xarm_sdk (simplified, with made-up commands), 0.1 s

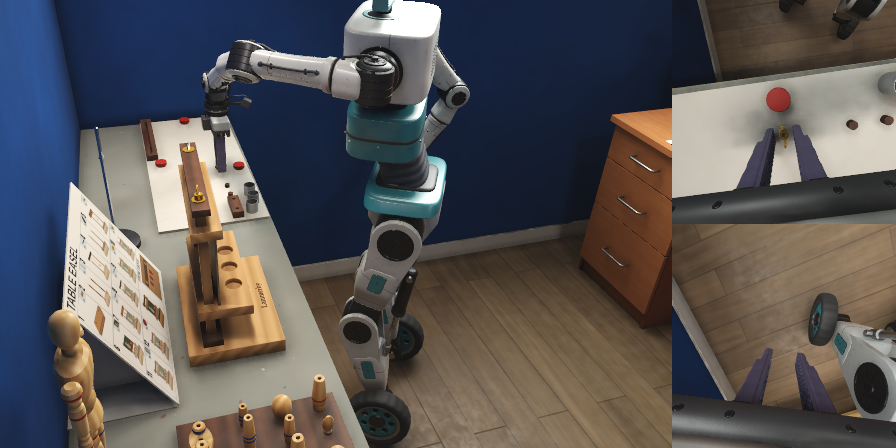R 20 -341 467, 0 0 -100, 0 100 0, 36. L 528 -7 826, 0 1 -100, -51 86 0, 28. Base. Camera -156 1606 1728, 17 -83 -54, -98 -22 3
right.set_servo_cartesian([19.7, -340.8, 466.9, 179.9, 0.1, -179.9])
right.set_gripper_position(239)
left.set_servo_cartesian([527.8, -7.0, 825.5, 179.7, 0.4, -149.0])
left.set_gripper_position(184)
base.move(0.0, 0.0, 0.0)

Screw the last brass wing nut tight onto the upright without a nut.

right.set_servo_cartesian([19.5, -341.1, 467.1, 179.9, 0.1, -179.9])
left.set_servo_cartesian([528.2, -6.8, 823.2, 179.8, 0.5, -149.1])
